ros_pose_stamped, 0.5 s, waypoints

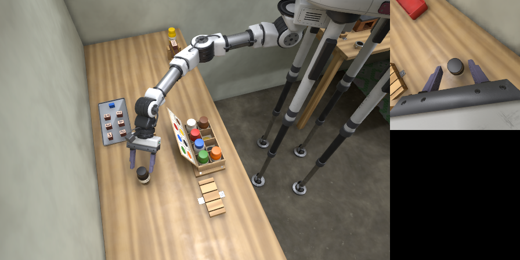R 661 657 896, -4 66 -75, 100 4 -2, 62. Base. Camera 356 1015 1755, 15 -55 -82, -96 -26 0
pose: {position: {x: 0.6613, y: 0.6567, z: 0.8963}, orientation: {x: -0.650, y: -0.674, z: -0.237, w: 0.258}}
gripper: {position: 0.0618}
base: {forward: 0.0000, left: 0.0000, turn_left: 0.000}

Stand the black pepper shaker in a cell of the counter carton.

pose: {position: {x: 0.6604, y: 0.6661, z: 0.8805}, orientation: {x: -0.651, y: -0.673, z: -0.238, w: 0.258}}
gripper: {position: 0.0237}
